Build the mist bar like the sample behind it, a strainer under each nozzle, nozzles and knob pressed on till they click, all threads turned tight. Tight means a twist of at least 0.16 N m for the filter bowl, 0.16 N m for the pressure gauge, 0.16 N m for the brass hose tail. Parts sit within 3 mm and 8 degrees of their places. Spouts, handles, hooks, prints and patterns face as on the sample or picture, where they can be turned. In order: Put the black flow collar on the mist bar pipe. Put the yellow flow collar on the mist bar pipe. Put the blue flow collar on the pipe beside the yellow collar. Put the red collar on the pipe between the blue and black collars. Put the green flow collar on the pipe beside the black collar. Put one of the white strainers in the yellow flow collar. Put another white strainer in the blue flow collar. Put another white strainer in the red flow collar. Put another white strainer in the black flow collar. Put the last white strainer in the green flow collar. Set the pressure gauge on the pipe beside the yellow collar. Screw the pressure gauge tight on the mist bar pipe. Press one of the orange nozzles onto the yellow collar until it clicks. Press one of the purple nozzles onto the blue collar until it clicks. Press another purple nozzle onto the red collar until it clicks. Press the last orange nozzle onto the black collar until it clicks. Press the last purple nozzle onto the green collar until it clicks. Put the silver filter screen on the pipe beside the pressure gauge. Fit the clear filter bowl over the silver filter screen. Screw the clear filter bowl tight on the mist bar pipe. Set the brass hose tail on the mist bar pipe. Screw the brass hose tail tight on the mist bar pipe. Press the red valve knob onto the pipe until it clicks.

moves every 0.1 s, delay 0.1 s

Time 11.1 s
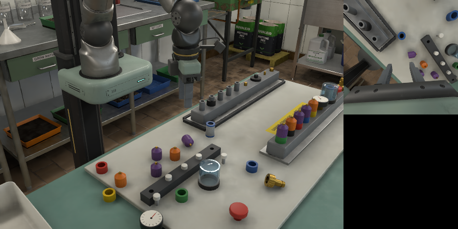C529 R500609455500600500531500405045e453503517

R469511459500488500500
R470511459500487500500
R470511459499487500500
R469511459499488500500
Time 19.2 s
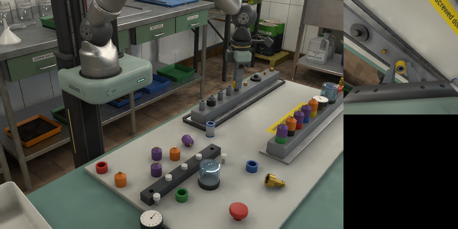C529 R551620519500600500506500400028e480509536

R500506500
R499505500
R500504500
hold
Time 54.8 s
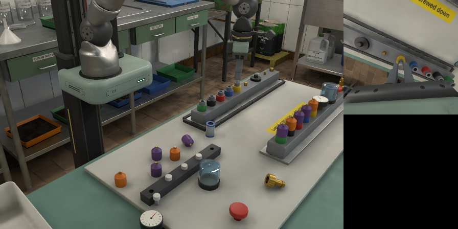C529 R551613519500600500479500402014e478506539

R500506500
R500506500
R500505500
R500504501
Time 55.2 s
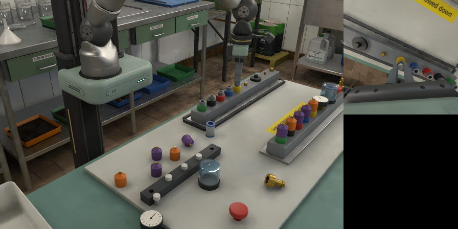C529 R551615519500600500479500402014e479507539

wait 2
R500500500
hold
R500500500500500500518
hold
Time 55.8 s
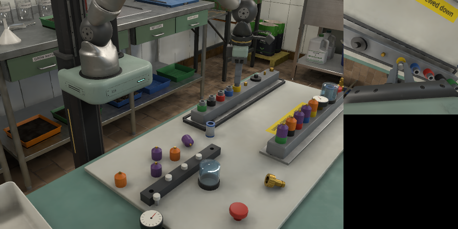C529 R551616519500600500479500402016e479507539

hold
hold
R500496500
R500490500
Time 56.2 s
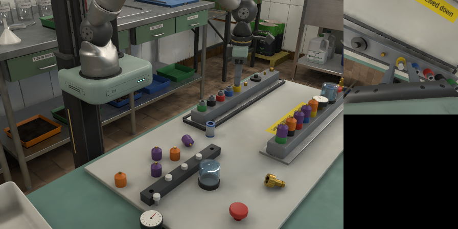C529 R551615519500600500479500402032e479507539

R498483494
R493479483
R487483470
R482494459
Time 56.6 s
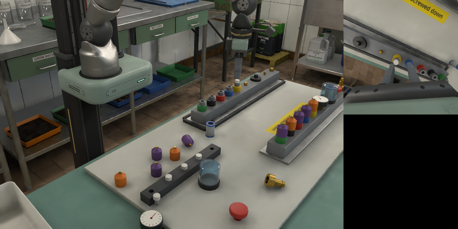C529 R548608512500600500479500402032e474504537

R480503453
R479507452
R479508452
R479509452
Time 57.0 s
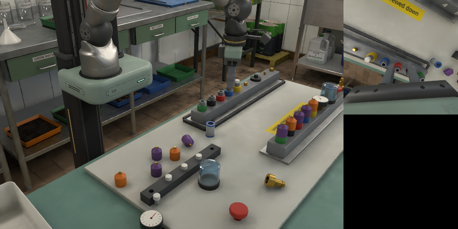C529 R540610491500600500479500402032e471506529

R480509452
R480509453
R479509453
R479509453
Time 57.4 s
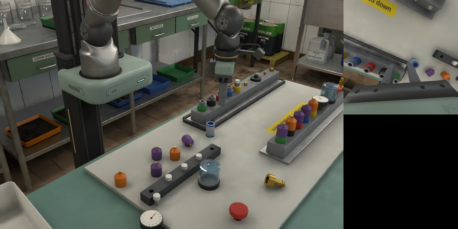C529 R531614469500600500479500402032e470510518

R479509452
R479509452
R479508453
R479508453
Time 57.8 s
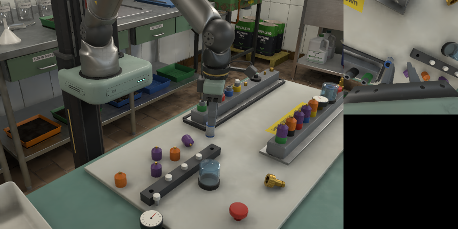C529 R522618448500600500479500402032e468517507

R481509454
R482511459
R487511469
R493510483
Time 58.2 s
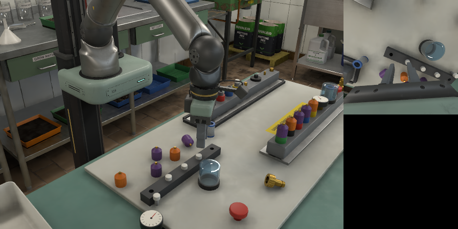C529 R515622430500600500479500402032e467526497

R497508493
hold
hold
hold
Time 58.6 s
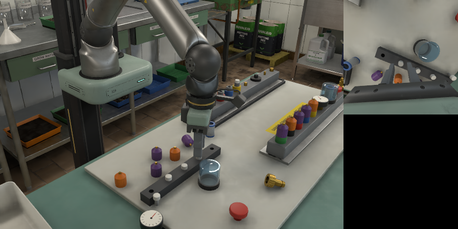C529 R514624428500600500479500402032e467527495

hold
R500505500
R500510500
R500511500
R501509500
